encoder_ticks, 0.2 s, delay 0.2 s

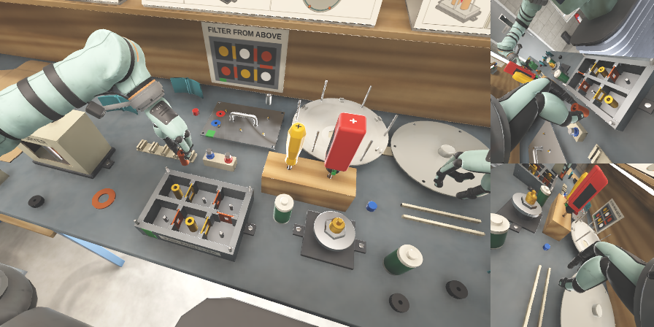R joints 53 85 -46 113 121 -61 -11, 457 -257 955, 0 0 -100, 46 89 0, 12, tips 12 22 105, 13 57 106, 6 36 62. L joints 43 73 -28 109 146 -101 -34, 404 258 959, 0 0 -100, 26 97 0, 5, tips 13 -29 104, 13 -53 105, 6 -38 53. Torso joints 233. Base. Head 17 46. Camera 140 23 1349, 56 20 -80, 28 -96 -4
2647,3010,1524,3338,3424,1356,1923,12,12,22,105,13,57,106,6,36,62,2540,2880,1732,3285,3707,900,1663,5,13,-29,104,13,-53,105,6,-38,53,233,0,0,2048,2238,2570

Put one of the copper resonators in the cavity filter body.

2646,3010,1524,3339,3424,1357,1922,12,12,22,105,13,57,105,6,36,62,2653,2773,1632,3363,3706,854,1714,0,13,-38,101,14,-44,102,6,-38,53,233,0,0,2048,2239,2570
